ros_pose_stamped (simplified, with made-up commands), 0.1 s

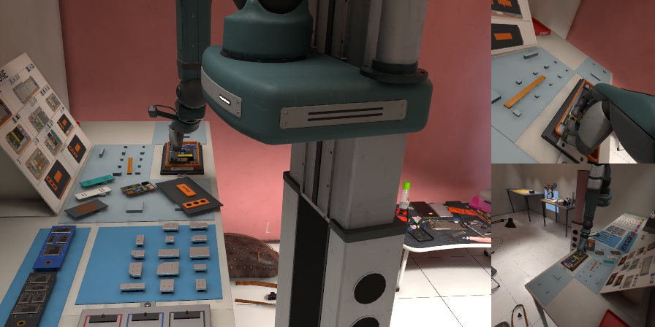R 121 -469 18, 19 4 -98, -19 -98 -8, 4, tips 18 33 106, 18 59 108, 6 45 64. Base. Camera 355 767 527, -31 -87 -38, -95 32 3
pose: {position: {x: 0.1207, y: -0.4694, z: 0.0179}, orientation: {x: -0.990, y: 0.097, z: -0.094, w: 0.031}}
gripper: {position: 0.0036}
thumb: {thumb_x: 0.0179, thumb_y: 0.0331, thumb_z: 0.1065}
index: {index_x: 0.0182, index_y: 0.0589, index_z: 0.1082}
middle: {middle_x: 0.0064, middle_y: 0.0446, middle_z: 0.0642}
base: {forward: 0.0000, left: 0.0000, turn_left: 0.000}

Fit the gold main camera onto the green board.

pose: {position: {x: 0.1214, y: -0.4688, z: 0.0118}, orientation: {x: -0.990, y: 0.098, z: -0.094, w: 0.031}}
gripper: {position: 0.0000}
thumb: {thumb_x: 0.0185, thumb_y: 0.0367, thumb_z: 0.1047}
index: {index_x: 0.0193, index_y: 0.0553, index_z: 0.1063}
middle: {middle_x: 0.0064, middle_y: 0.0446, middle_z: 0.0641}
base: {forward: 0.0001, left: 0.0000, turn_left: 0.000}
